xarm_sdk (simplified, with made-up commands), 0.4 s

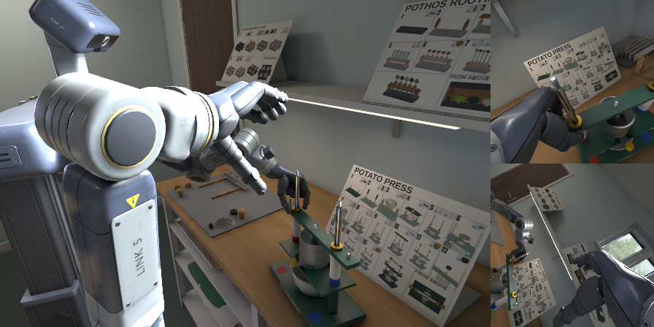R 321 -361 539, 67 23 -71, 36 73 58, 96, tips 15 -12 123, 21 106 124, 4 106 125, -13 107 122, -28 104 102. L 530 -32 228, 3 -37 -93, -100 -5 -2, 22, tips 15 -22 124, 16 -72 125, 7 -44 69, -10 -41 61, -22 -41 55. Base. Camera 192 -739 675, 25 90 -37, 96 -28 -6
right.set_servo_cartesian([320.8, -360.5, 538.8, 140.7, 24.0, 135.5])
right.set_gripper_position(850)
right.move_thumb(14.9, -12.0, 123.1)
right.move_index(21.1, 105.7, 124.2)
right.move_middle(4.0, 106.3, 125.3)
right.move_ring(-12.5, 106.7, 121.6)
right.move_little(-28.1, 104.4, 102.2)
left.set_servo_cartesian([530.5, -31.5, 227.8, -179.0, -21.7, -87.5])
left.set_gripper_position(192)
left.move_thumb(15.5, -21.6, 124.4)
left.move_index(15.6, -72.5, 125.2)
left.move_middle(6.7, -44.1, 69.2)
left.move_ring(-9.9, -41.1, 61.3)
left.move_little(-22.1, -40.7, 54.7)
base.move(0.0, 0.0, 0.0)

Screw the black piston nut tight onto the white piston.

right.set_servo_cartesian([320.7, -360.3, 538.8, 140.7, 24.1, 135.5])
left.set_servo_cartesian([524.7, 15.7, 243.6, -179.0, -19.7, -88.1])
left.set_gripper_position(196)
left.move_thumb(15.6, -21.3, 124.4)
left.move_index(14.6, -71.8, 125.2)
left.move_middle(6.5, -43.8, 74.3)
left.move_ring(-9.9, -41.1, 65.1)
left.move_little(-21.1, -39.1, 58.6)
base.move(-0.1, 0.0, 0.0)
